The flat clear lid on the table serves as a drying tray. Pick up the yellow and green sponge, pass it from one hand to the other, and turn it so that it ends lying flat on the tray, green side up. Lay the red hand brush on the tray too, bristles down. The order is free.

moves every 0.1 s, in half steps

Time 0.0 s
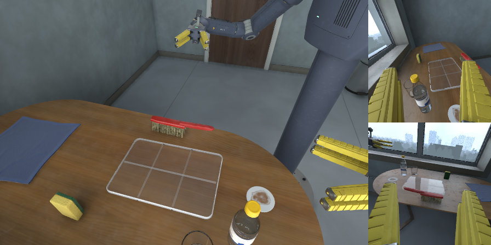C542 R505592485477507403403498523110e596607575 L563586311406507533533509594110e701600313

hold
hold
L499502502497500501500
L497504505495502501500
L494506510490502501500
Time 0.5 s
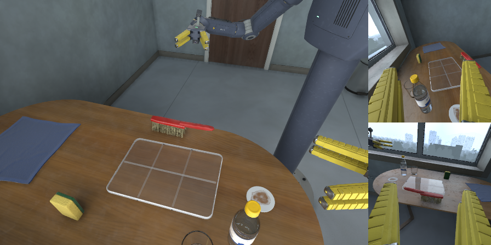C542 R505592485477507403403497523110e596607575 L563586312406507533534511593110e700601313

L490510513485504503500
L488512516481506505500
L486516520478506506500e487508499
L484518523474506505500e486506496
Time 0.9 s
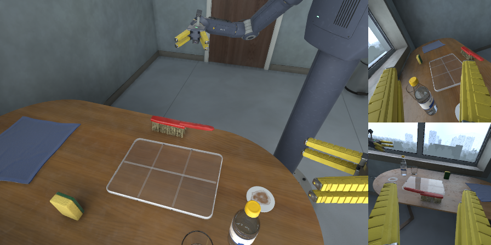C542 R505592485477507403403497523110e596607575 L560589316407509535537526589110e698603314

L483520529470508508500e483508497
L479522532464510509500
L478522533462512510500
L476524537459514511500e472512497
